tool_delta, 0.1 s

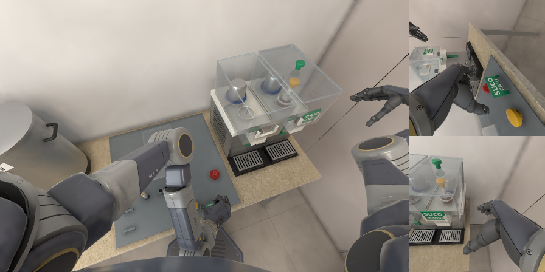R 544 465 406, -50 87 1, 2 0 100, 96, tips 15 -12 123, 21 106 124, 4 106 125, -13 107 122, -28 104 102. L 38 729 154, -23 69 68, -95 0 -32, 59, tips 15 4 124, 15 -97 125, 7 -43 74, -10 -40 66, -21 -39 60. Base. Head 6 57. Camera 821, 0 84 54, 100 0 0

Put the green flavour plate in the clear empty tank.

R500500500 L500499500t500500500i500500500m500500500r500500500l500500500 B500500500
